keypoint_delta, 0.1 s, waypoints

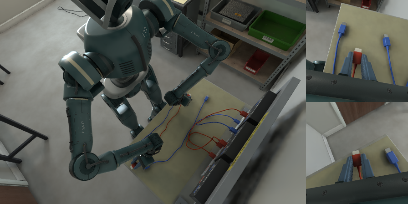R -169 910 133, -54 77 -34, -52 1 85, 20. L 128 910 516, 48 75 46, 71 -2 -71, 20. Base. Camera 945, -7 88 47, 100 8 0

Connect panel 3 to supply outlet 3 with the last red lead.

R503472504518500487519499463 L480472477505499485527498478 B500500500
